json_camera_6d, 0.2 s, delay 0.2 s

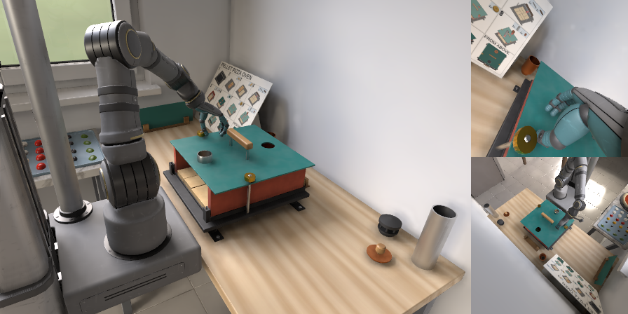R -77 -81 1058, -4 87 48, 99 -5 16, 35, tips 11 21 103, 18 68 106, 3 69 106. Base. Camera 601, 4 -88 -48
{"arm": {"position": [-0.077, -0.081, 1.058], "rotation": [-0.163, -0.483, 0.860, 0.986, -0.047, 0.160], "gripper": 0.035, "thumb": [0.011, 0.021, 0.103], "index": [0.018, 0.068, 0.106], "middle": [0.003, 0.069, 0.106]}, "base": [0.000, 0.000, 0.000]}

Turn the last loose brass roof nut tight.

{"arm": {"position": [-0.096, -0.085, 1.065], "rotation": [-0.166, -0.480, 0.861, 0.985, -0.050, 0.163], "gripper": 0.052, "thumb": [0.009, 0.004, 0.104], "index": [0.018, 0.068, 0.106], "middle": [0.003, 0.069, 0.106]}, "base": [0.000, 0.000, 0.000]}
